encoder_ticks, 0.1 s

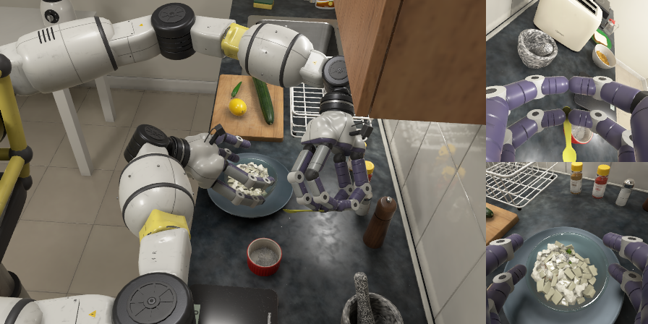R joints 92 0 -97 104 -147 80 2, 713 241 88, 77 30 -56, 36 -93 0, 134, tips 29 -86 236, 29 73 235, -29 88 234, -29 -88 235. L joints 98 20 -101 53 -23 71 -136, 875 -3 200, -15 -83 -54, -87 -14 47, 0, tips 29 13 210, 29 -9 210, -29 -14 211, -29 15 211. Torso joints 618. Camera 635 -623 987, 5 71 -71, 100 -4 2
3090,2050,945,3235,379,2961,2071,134,29,-86,236,29,73,235,-29,88,234,-29,-88,235,3165,2272,901,2646,1783,2859,504,0,29,13,210,29,-9,210,-29,-14,211,-29,15,211,618

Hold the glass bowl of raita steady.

3090,2051,945,3235,378,2960,2071,133,29,-86,236,29,73,235,-29,76,235,-29,-76,236,3172,2281,898,2735,1780,2793,481,0,29,11,209,29,-6,209,-29,-11,210,-29,12,210,617
